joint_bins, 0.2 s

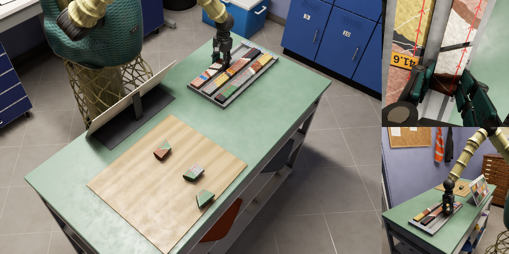R joints 140 -14 35 108 -22 -34 152, 597 158 47, 0 0 -100, -99 14 0, 47. Torso joints 609. Base. Camera 1223 -1081 1210, -35 54 -77, 84 54 0

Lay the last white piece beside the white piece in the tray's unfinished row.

127 128 126 129 128 131 128 90 128 128 128 128
